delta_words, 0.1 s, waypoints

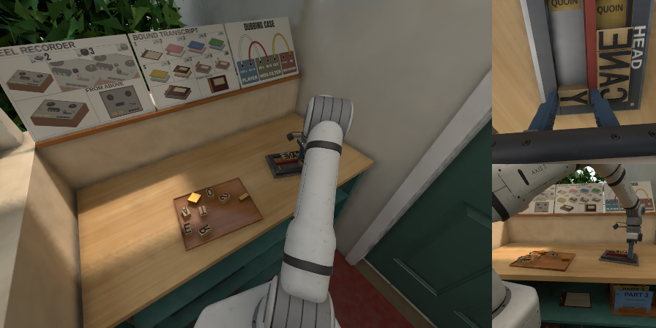R 272 651 731, -1 100 1, -20 -1 98, 44. Base. Camera 695, 0 68 73, 100 0 0

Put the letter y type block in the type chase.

R left 1 up 13 tipaway 0 open 1 B499500500
